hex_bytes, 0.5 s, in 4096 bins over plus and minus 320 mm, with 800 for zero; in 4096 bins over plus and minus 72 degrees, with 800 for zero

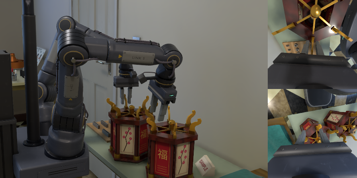R 91 349 1157, -14 96 26, -45 -29 84, 48. L -29 409 1544, 0 100 0, -95 0 -31, 22. Base. Camera 642, 1 22 98, 100 -2 0

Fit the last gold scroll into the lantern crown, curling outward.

8008008008008008009067BF83968C7FD7FD81B8AA800800800
